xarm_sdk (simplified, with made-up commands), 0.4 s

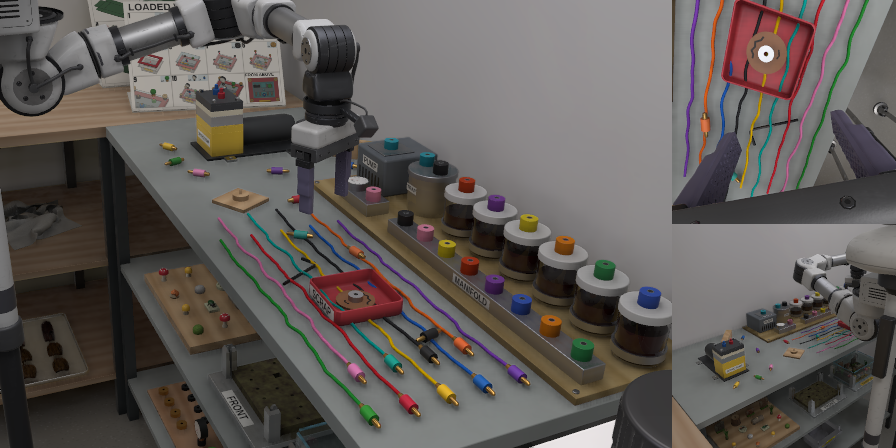R 535 -444 172, 1 -1 -100, -94 -33 0, 80. Base. Camera -174 -1436 680, 54 73 -41, 82 -58 5
arm.set_servo_cartesian([535.0, -444.1, 172.0, -179.9, -0.7, -70.5])
arm.set_gripper_position(618)
base.move(0.0, 0.0, 0.0)

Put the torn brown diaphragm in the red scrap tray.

finish()
